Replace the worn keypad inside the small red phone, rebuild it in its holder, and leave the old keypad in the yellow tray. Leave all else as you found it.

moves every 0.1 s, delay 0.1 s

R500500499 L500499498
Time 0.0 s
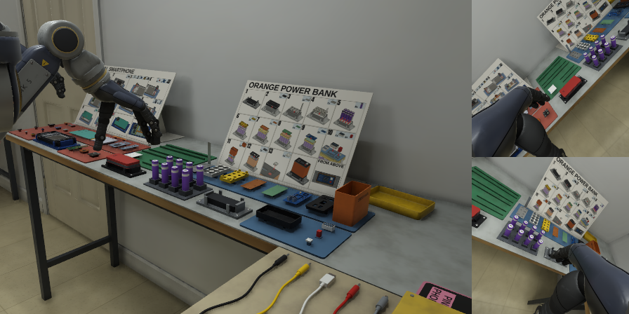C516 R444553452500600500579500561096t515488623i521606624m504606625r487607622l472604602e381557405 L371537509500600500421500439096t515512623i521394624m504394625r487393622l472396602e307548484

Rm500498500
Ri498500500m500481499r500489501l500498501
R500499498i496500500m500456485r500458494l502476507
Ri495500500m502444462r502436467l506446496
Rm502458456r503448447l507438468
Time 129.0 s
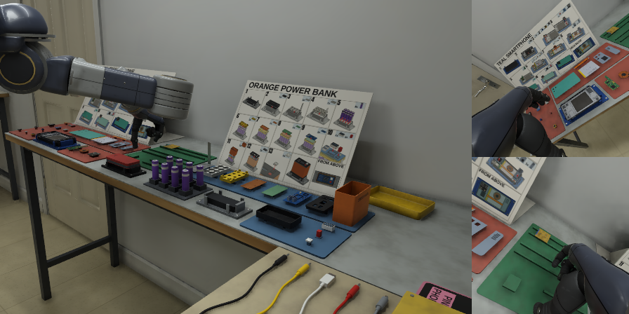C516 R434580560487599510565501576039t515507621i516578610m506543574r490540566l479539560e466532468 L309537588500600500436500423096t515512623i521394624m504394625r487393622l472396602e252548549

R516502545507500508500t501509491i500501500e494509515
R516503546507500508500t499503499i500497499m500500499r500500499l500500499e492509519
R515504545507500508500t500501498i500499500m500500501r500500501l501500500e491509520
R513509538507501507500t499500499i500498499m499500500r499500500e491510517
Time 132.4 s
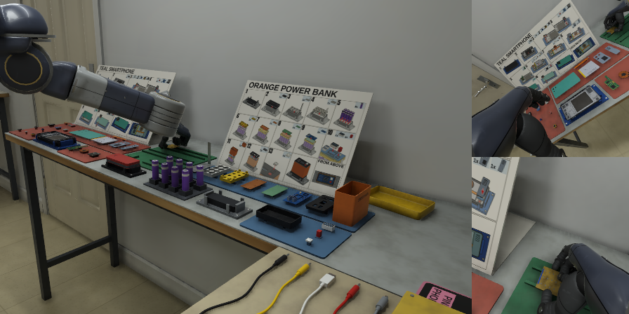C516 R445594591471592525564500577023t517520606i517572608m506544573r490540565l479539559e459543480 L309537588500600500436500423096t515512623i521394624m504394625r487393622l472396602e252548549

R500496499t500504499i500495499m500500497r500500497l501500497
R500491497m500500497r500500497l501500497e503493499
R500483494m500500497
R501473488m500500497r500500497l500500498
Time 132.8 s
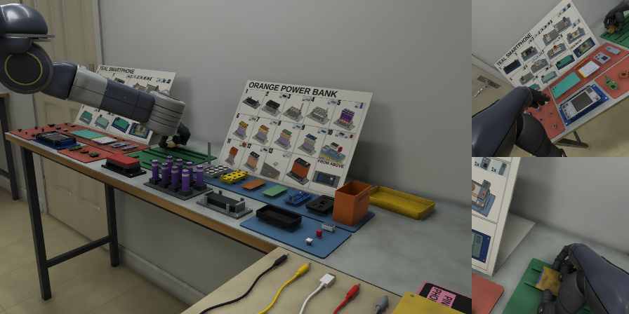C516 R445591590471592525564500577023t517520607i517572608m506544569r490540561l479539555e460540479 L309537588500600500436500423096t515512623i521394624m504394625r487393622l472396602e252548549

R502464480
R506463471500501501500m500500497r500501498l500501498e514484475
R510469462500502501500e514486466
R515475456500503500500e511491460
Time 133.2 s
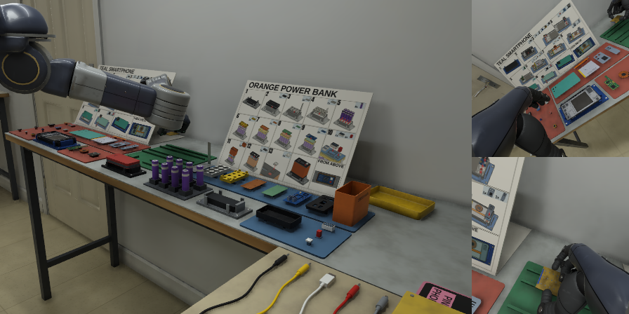C516 R447575578471592526566500575023t517520607i517572608m506544565r490540559l479540553e465534468 L309537588500600500436500423096t515512623i521394624m504394625r487393622l472396602e252548549

R517480454500504500500m500501499r499501499l500501499e508494456
R518484453500504500500e505495454
R519485452499504501500e502495453
R520485452499504501500i501495498r500502499e498496453
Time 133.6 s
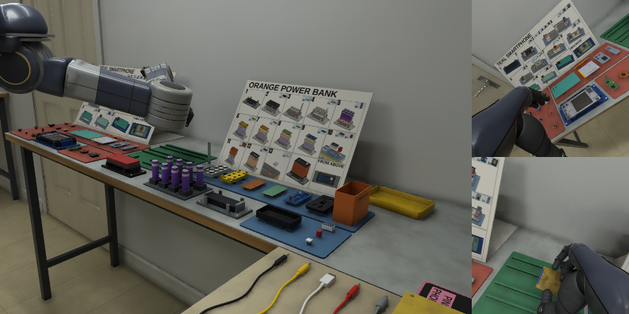C516 R453569561473592528570499572023t517520607i517572608m506545564r490541558l478541552e467532448 L309537588500600500436500423096t515512623i521394624m504394625r487393622l472396602e252548549

R522487453500504500500e494496452
R525489455500504500500e491496453
R529491456500505500500e488497456
R533493459499505500500e486500459
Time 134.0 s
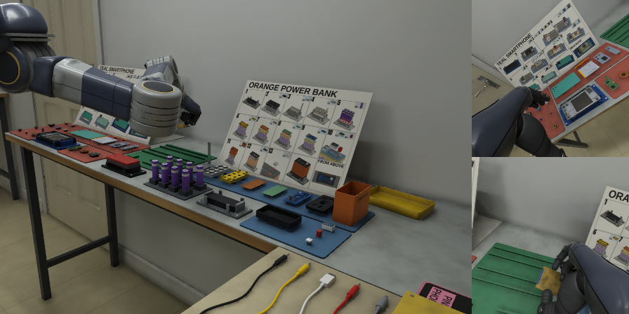C516 R464563538475592530575499566023t517520607i517572608m506545564r490543557l478541552e462531427 L309537588500600500436500423096t515512623i521394624m504394625r487393622l472396602e252548549

R536496462499505500500e485501465
R539499465500506501500e486499472
R540500466500506501500e486501475
R541500467500506500500e487502480
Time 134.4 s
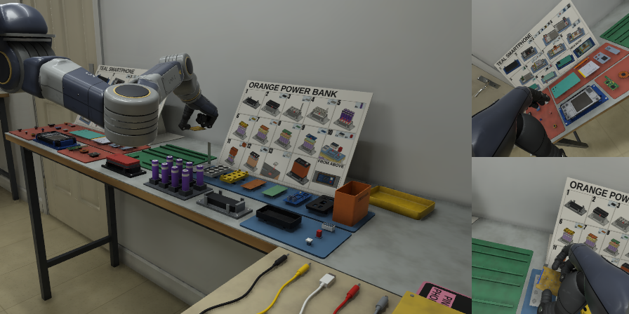C516 R478562524476592532580500560023t517520607i517572608m506545564r490543557l478541552e455531414 L309537588500600500436500423096t515512623i521394624m504394625r487393622l472396602e252548549

R541501467500506499500e488503483
R541501467500505500500e490502486
R540501467500505500500e492501490
R541501467499506499500e494500492
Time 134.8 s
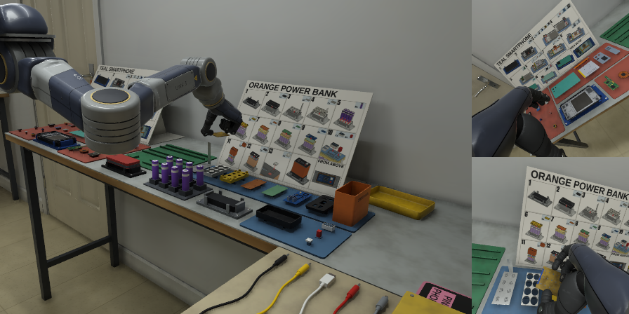C516 R496562509479592533585500553023t517520607i517572608m506545564r490543557l478541552e450532408 L309537587500600500436500423096t515512623i521394624m504394625r487393622l472396602e252548549

R541501467499506499500e496501495
R540500468500506500500e498500497
R539500468500506500500e499500499
R535500471500505500500e501499501
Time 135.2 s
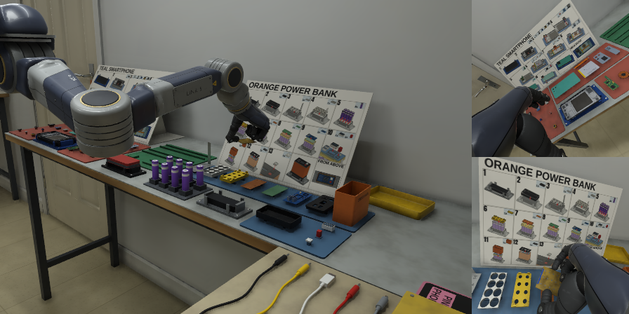C516 R516563492482592535590500545023t517520607i517572608m506545564r490543557l478541552e449532407 L309537588500600500436500423096t515512623i521394624m504394625r487393622l472396602e252548549

R527500478500504500500e502499502
R516500487e501499501
R506500495500501499500
hold
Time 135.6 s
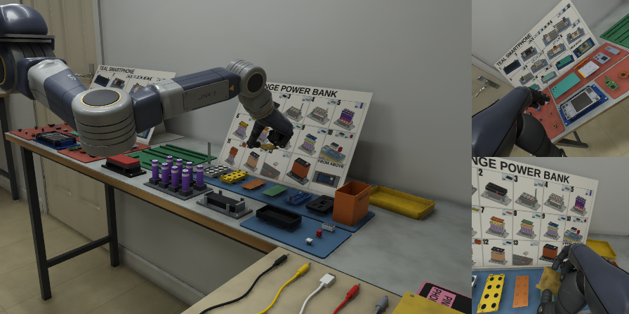C516 R524563486484592536591500541023t517520607i517572608m506545564r490543557l478541552e449532407 L309537587500600500436500423096t515512623i521394624m504394625r487393622l472396602e252548549

hold
R499499499
B500497500
B500490500
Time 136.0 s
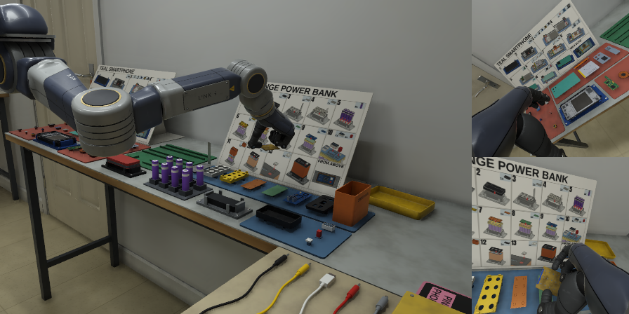C516 R524564486484592536591500541023t517520607i517572608m506545564r490543557l478541552e450532407 L309537587500600500436500423096t515512623i521394624m504394625r487393622l472396602e252548549

B500479500
B500468500
B500458500
B500449500
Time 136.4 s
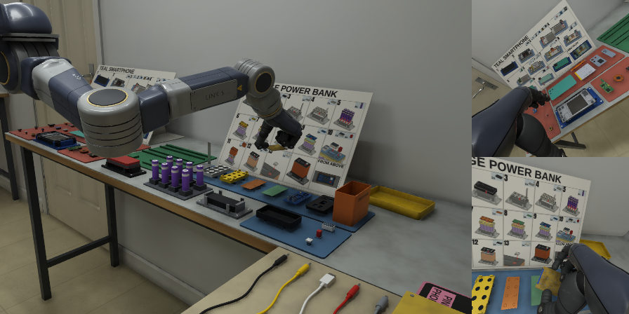C516 R534563478484592535591500541023t517520607i517572608m506545564r490543557l478541552e459532399 L319537579500600500436500423096t515512623i521394624m504394625r487393622l472396602e262548541

B500443501
B500439501
B500437500
B500436500
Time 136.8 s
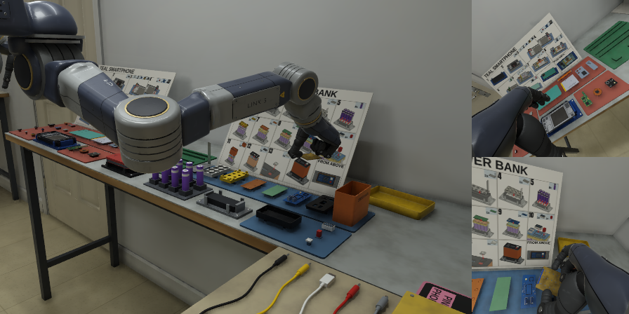C516 R554563461484592535591500541023t517520607i517572608m506545564r490543557l478541552e480532382 L339537562500600500436500423096t515512623i521394624m504394625r487393622l472396602e282548523

B500437500
B500441500
B500447500
B500454500
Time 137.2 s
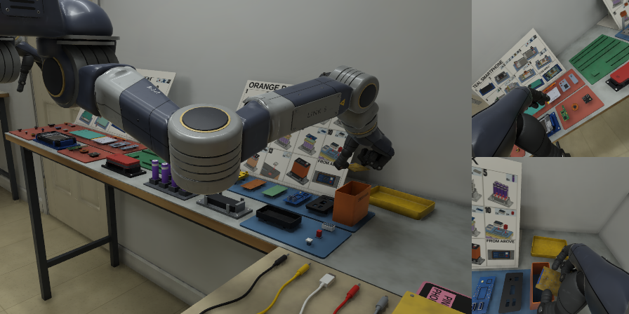C516 R572564445484592536591500541023t517520607i517572608m506545564r490543557l478541552e499532365 L357537547500600500436500423096t515512623i521394624m504394625r487393622l472396602e302548507

B500463500
B500473500
B500484500
hold
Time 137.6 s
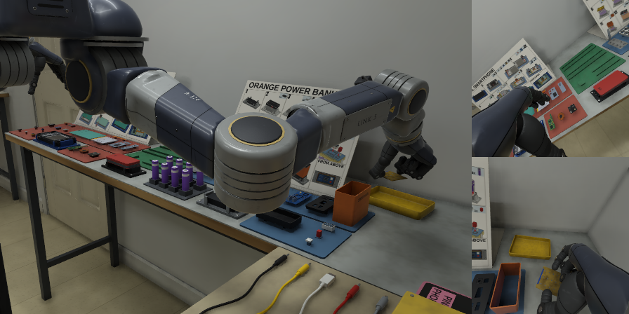C516 R584564436484592536591500541023t517520607i517572608m506545564r490543557l478541552e509532357 L368537537500600500436500423096t515512623i521394624m504394625r487393622l472396602e311549499

hold
R503501511500504500500 B500500500
R511506522500509500500
R518511531500513500500
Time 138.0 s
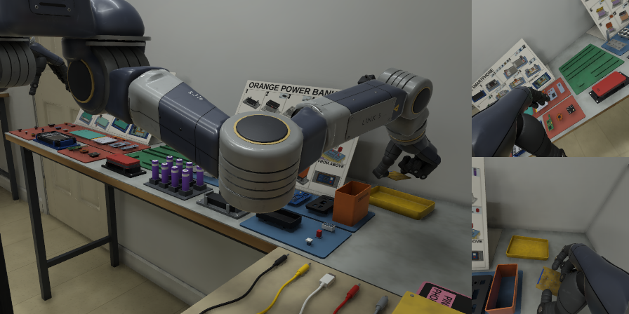C516 R586565441486592536594500535023t517520607i517572608m506545564r490543557l478541552e512532360 L368537537500600500436500423096t515512623i521394624m504394625r487393622l472396602e311548499

R521512536500516499500e519494528
R520510540501517499500e519493532
R519509541501517499500e519493537
R519510540500517499500
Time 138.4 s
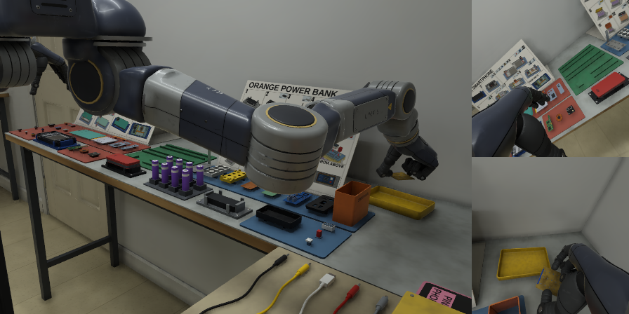C516 R596570457495592539599500512023t517520607i517572608m506545564r490543557l478541552e521529374 L369537537500600500436500423096t515512623i521394624m504394625r487393622l472396602e311548498

R519511539500517499500
R517511533500517499500
R513513525500515499500
R509519518500509499500
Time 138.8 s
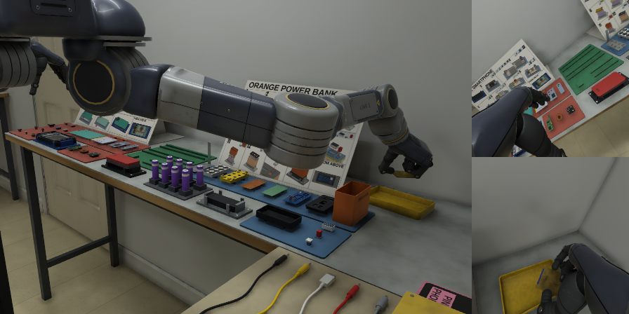C516 R605575472505592539599500488023t517520607i517572608m506545564r490543557l478541552e526529392 L369537537500600500436500423096t515512623i521394624m504394625r487393622l472396602e311548499

R507525514500504499500e500508523
R504527508e499509516
R501523503e498510509
R500514500e498507504
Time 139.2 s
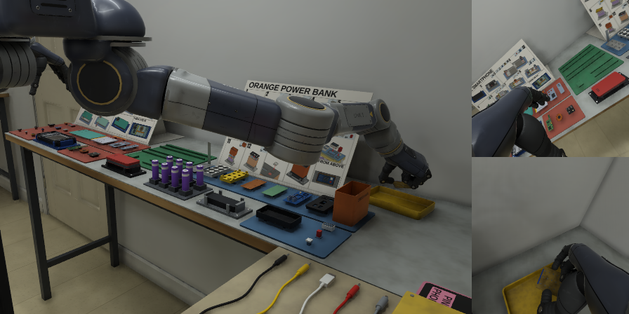C516 R607585476507592539599499485023t517520607i517572608m506545564r490543557l478541552e526533399 L368537537500600500436500423096t515512623i521394624m504394625r487393622l472396602e311548498

R500504499e499502501
hold
hold
R499508499
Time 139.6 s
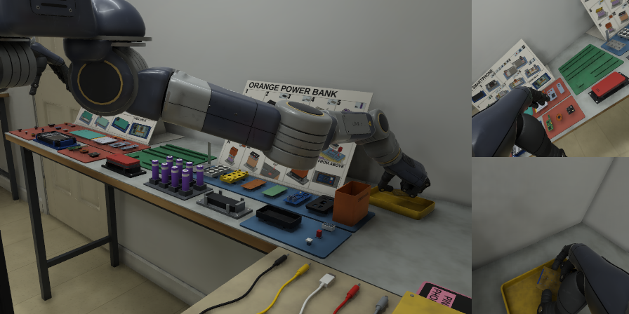C516 R607588476507592539599499485023t517520607i517572608m506545564r490543557l478541552e526534399 L368537537500600500436500423096t515512623i521394624m504394625r487393622l472396602e311548498

R499518499500500501500
R499518499
R500511498
R499505499
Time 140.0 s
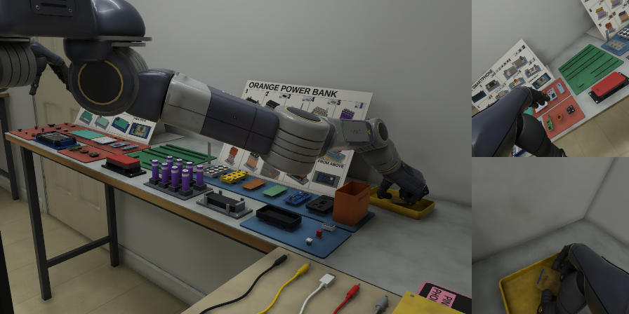C516 R607595475506592539599500485023t517520607i517572608m506545564r490543557l478541552e525537401 L369537537500600500436500423096t515512623i521394624m504394625r487393622l472396602e311548498

hold
hold
hold
R500500499
hold
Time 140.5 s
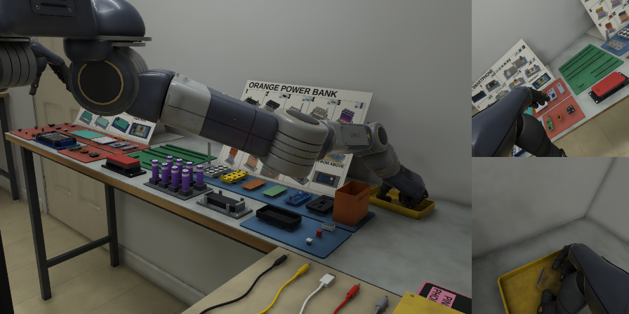C516 R607595476506592539599500485023t517520607i517572608m506545564r490543557l478541552e525537401 L368537537500600500436500423096t515512623i521394624m504394625r487393622l472396602e311548498

hold
hold
Rt500502500i500497499
Rt501500500i500499500
Rt500498500i500502500
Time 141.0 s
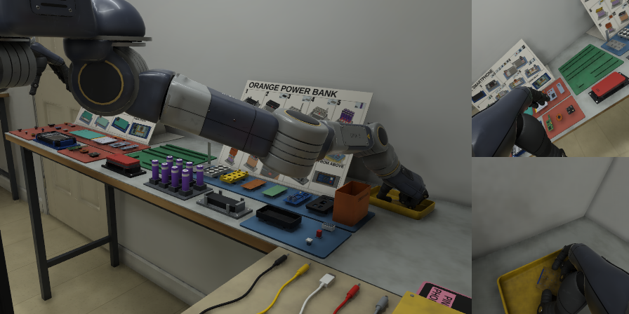C516 R607595475506592539599500485024t517520607i517572608m506545564r490543557l478541552e525538401 L368537537500600500436500423096t515512623i521394624m504394625r487393622l472396602e311548498

Rt499497500i500503500
Rt499497500i500504500
Rm500499505r500498503l500499502
R499494500m500499507r500499503l500498505
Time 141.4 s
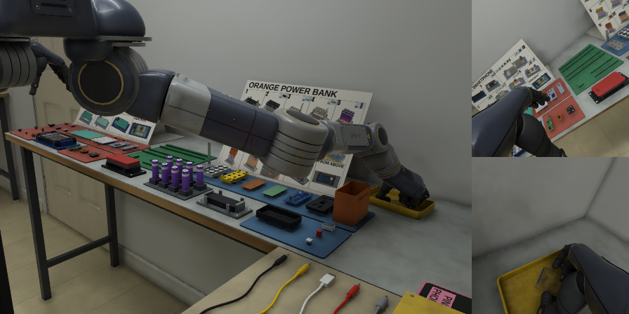C516 R607595475506592539599500485028t516517607i517576608m506544567r490542558l478540553e525538401 L368537537500600500436500423096t515512623i521394624m504394625r487393622l472396602e311548498

R499483500t500501500m500499507r500497505
R499469499m500500505r500499506l500500503e504485495
R499457497l500501503e505478492
R497454492500497500500m500500502l501500502e504480486
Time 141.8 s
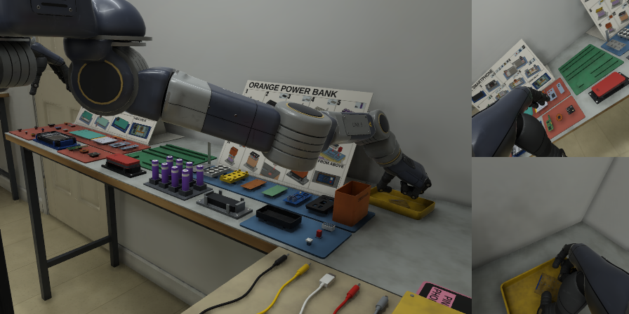C516 R607583475507592539599499485027t516518607i517576608m506544573r490540564l478540557e527532398 L369537537500600500436500423096t515512623i521394624m504394625r487393622l472396602e311548498

R494458484500493500500r500500502e501484476
R492467474500488500500l501500501e498491468
R490475467500484501500l500500501e494496463
R488481463500483501500e491499462
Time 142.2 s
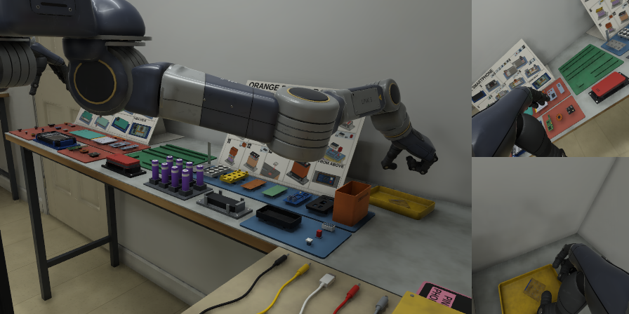C516 R603568465500592539600500501027t516518607i517576608m506543574r490540566l479539559e525527385 L368537537500600500436500423096t515512623i521394624m504394625r487393622l472396602e311548498

R488483461500482500500e489501464
R489484465500484500500
R491488473500487500500
R494493483500491500500
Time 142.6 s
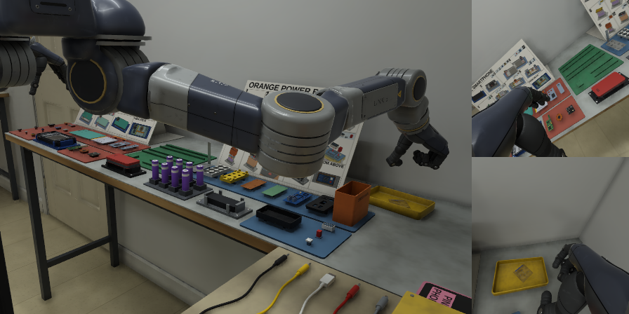C516 R598562451492592538597499524027t516518607i517576608m506543574r490540566l478539560e520528372 L368537537500600500436500423096t515512623i521394624m504394625r487393622l472396602e311548498

R497497493
hold
R499499500
hold
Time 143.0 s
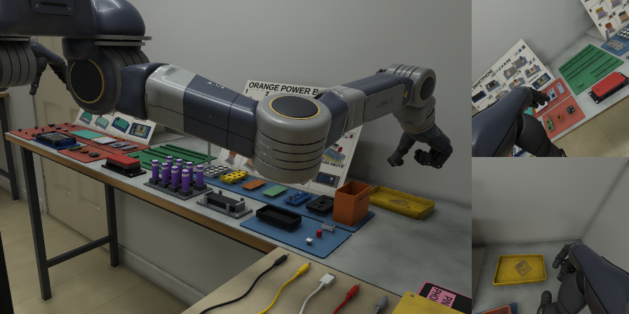C516 R597561450490592537596499527027t516518607i517576608m506543574r490540566l478539560e519528371 L369537537500600500436500423096t515512623i521394624m504394625r487393622l472396602e312548498

hold
hold
hold
hold
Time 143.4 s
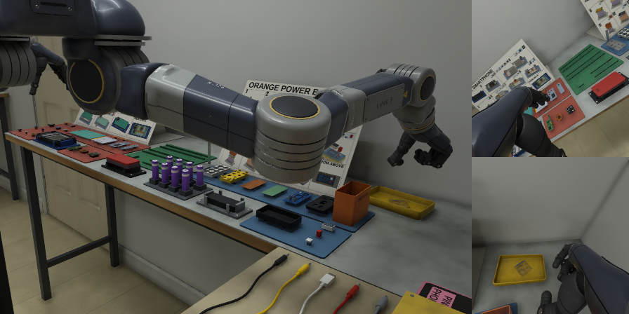C516 R597561449490592537596499527027t516518607i517576608m506543574r490540566l478539560e519528371 L369537537500600500436500423096t515512623i521394624m504394625r487393622l472396602e312548498

hold
hold
hold
hold
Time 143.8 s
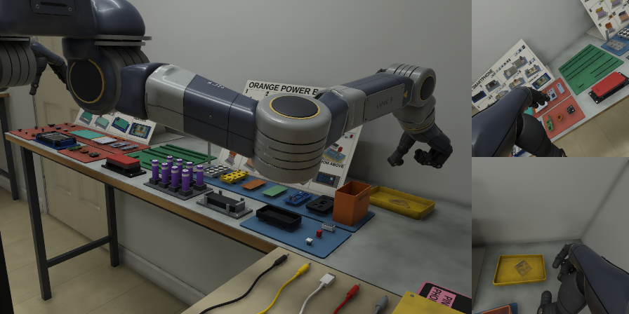C516 R597561449490592537596499527027t516518607i517576608m506543574r490540566l478539560e519528371 L369537537500600500436500423096t515512623i521394624m504394625r487393622l472396602e312548498

done
